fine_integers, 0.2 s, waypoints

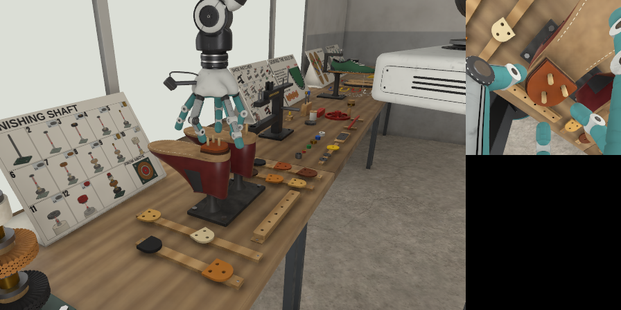R 475 317 226, 1 0 -100, 13 -99 0, 66, tips 0 -41 146, 96 -31 142, 24 33 147, -24 33 146, -101 -33 139. Camera -109 771 464, 70 -61 -37, -66 -75 -1
47495,31684,22648,-31327,-2065,-185,6571,0,-4145,14646,9613,-3112,14151,2381,3272,14666,-2385,3291,14610,-10126,-3316,13897

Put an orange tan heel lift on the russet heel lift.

44276,34222,23950,-31349,-2066,-96,6823,0,-4241,14641,10913,-3512,13251,2452,3376,14662,-2496,3427,14606,-11126,-3616,13097
